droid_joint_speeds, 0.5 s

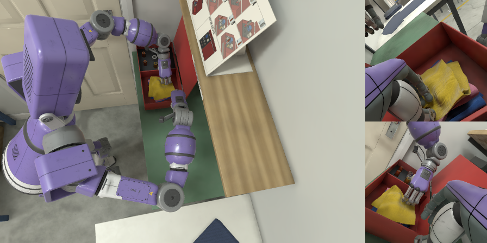R joints 95 41 -73 105 83 -46 -11, 515 -2 163, 10 22 -97, 37 90 24, 29, tips 15 25 124, 21 69 125, 4 68 125, -13 69 122. L joints 114 38 -117 60 -34 64 76, 549 197 42, 3 -3 -100, 25 97 -2, 13, tips 15 -33 124, 21 -60 125, 4 -61 125, -13 -61 121. Torso joints 422. Base. Camera 259 -389 1113, 24 28 -93, 89 -43 11

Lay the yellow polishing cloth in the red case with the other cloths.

[0.00, 0.00, 0.00, 0.00, 0.00, 0.00, 0.00, 0.70, 0.000, 0.000, 0.000, 0.000, 0.000, 0.000, 0.000, 0.000, 0.000, 0.000, 0.000, 0.000, -0.03, -0.01, 0.01, -0.03, 0.00, -0.01, -0.02, 0.87, 0.000, 0.000, 0.000, 0.000, -0.002, 0.002, 0.000, 0.000, 0.000, 0.000, 0.000, 0.000, 0.000, 0.000, 0.000, 0.000]
